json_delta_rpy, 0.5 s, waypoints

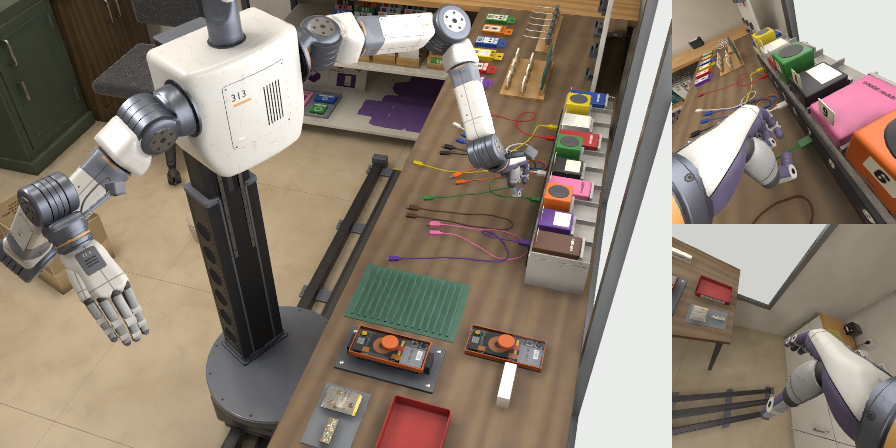R 360 -479 371, 0 0 -100, 100 0 0, 96, tips 15 -12 123, 21 106 124, 4 106 125, -13 107 122, -28 104 102. L 442 566 64, 31 15 -94, 36 -93 -3, 12, tips 17 -27 106, 18 -66 108, 6 -43 74, -10 -41 65, -22 -40 58. Base. Camera 1218 -695 1237, -58 47 -66, 67 74 -6

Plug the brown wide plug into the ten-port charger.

{"right": {"position": {"x": 0.1, "y": -0.8, "z": -0.1}, "rotation": {"roll": -0.1, "pitch": 0.0, "yaw": 0.0}}, "left": {"position": {"x": -62.4, "y": -54.9, "z": 24.7}, "rotation": {"roll": -0.8, "pitch": -0.1, "yaw": -45.2}, "thumb": {"thumb_x": 0.1, "thumb_y": 0.0, "thumb_z": 0.0}, "index": {"index_x": 0.1, "index_y": -0.4, "index_z": 0.1}, "middle": {"middle_x": 0.0, "middle_y": -0.2, "middle_z": 0.5}, "ring": {"ring_x": 0.0, "ring_y": 0.0, "ring_z": 0.2}, "little": {"little_x": 0.6, "little_y": 1.0, "little_z": 1.7}}, "base": {"forward": 0.0, "left": 0.2, "turn_left": 0.0}}
